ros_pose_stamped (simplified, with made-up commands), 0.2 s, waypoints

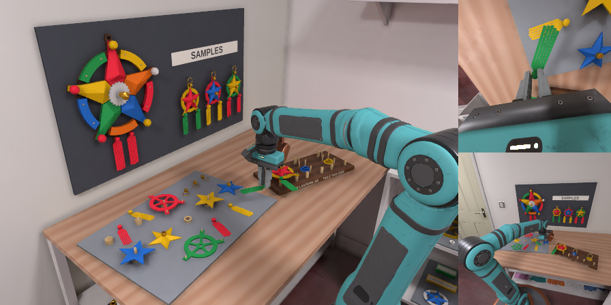R 377 -252 101, 0 1 -100, 97 -26 0, 13. Camera 85 719 708, 36 -82 -44, -92 -39 -1
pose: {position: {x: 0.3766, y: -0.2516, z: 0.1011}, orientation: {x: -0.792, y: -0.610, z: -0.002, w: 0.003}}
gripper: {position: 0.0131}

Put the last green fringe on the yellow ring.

pose: {position: {x: 0.3699, y: -0.2685, z: 0.1011}, orientation: {x: -0.733, y: -0.680, z: -0.001, w: -0.002}}
gripper: {position: 0.0090}
